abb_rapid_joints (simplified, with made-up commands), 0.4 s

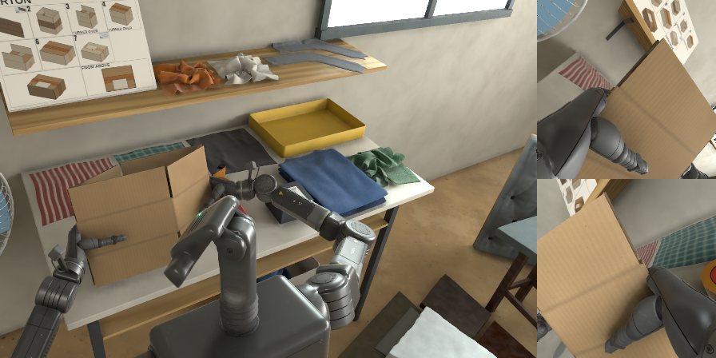R joints 68 54 -55 87 -48 36 -161, 600 -158 938, -11 96 -26, 99 11 1, 96, tips 15 -12 123, 21 105 124, 4 106 125, -13 106 121, -28 104 102. L joints 38 42 -29 118 41 -26 103, 561 95 967, 27 -96 -1, -96 -27 -1, 96, tips 15 12 123, 21 -106 124, 4 -106 125, -13 -107 122, -28 -104 102. Torso joints 177. Base. Camera -346 270 1805, 65 -48 -60, -53 -84 10
T_ROB_R: MoveAbsJ [67.6,54.0,-55.4,87.4,-48.4,36.4,-161.4], v10, fine, tool0;
T_ROB_R: g_MoveTo 96.0;
T_ROB_R: Set_thumb [14.9,-12.3,123.0];
T_ROB_R: Set_index [20.7,105.3,124.3];
T_ROB_R: Set_middle [3.8,106.0,125.5];
T_ROB_R: Set_ring [-12.6,106.3,121.3];
T_ROB_R: Set_little [-27.8,103.9,102.5];
T_ROB_L: MoveAbsJ [38.3,41.9,-28.6,117.5,40.6,-26.0,102.7], v10, fine, tool0;
T_ROB_L: g_MoveTo 96.0;
T_ROB_L: Set_thumb [14.6,12.4,122.9];
T_ROB_L: Set_index [21.2,-106.2,123.9];
T_ROB_L: Set_middle [3.8,-106.5,125.1];
T_ROB_L: Set_ring [-13.0,-107.0,121.9];
T_ROB_L: Set_little [-28.3,-104.4,102.2];
Set_torso [177.1];
Set_base [0.0,0.0,0.0];

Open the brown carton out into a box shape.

T_ROB_R: MoveAbsJ [67.9,53.5,-56.8,88.9,-50.2,33.4,-159.4], v30, fine, tool0;
T_ROB_R: Set_thumb [15.0,-12.1,123.1];
T_ROB_R: Set_index [20.6,105.4,124.5];
T_ROB_R: Set_middle [3.9,105.9,125.4];
T_ROB_R: Set_ring [-12.6,106.4,121.2];
T_ROB_R: Set_little [-27.7,103.7,102.6];
T_ROB_L: MoveAbsJ [37.2,37.3,-27.0,117.3,35.5,-29.0,104.0], v50, fine, tool0;
T_ROB_L: Set_thumb [14.7,12.5,123.3];
T_ROB_L: Set_index [21.1,-106.3,124.4];
T_ROB_L: Set_middle [3.9,-106.6,125.5];
T_ROB_L: Set_ring [-12.9,-107.0,122.0];
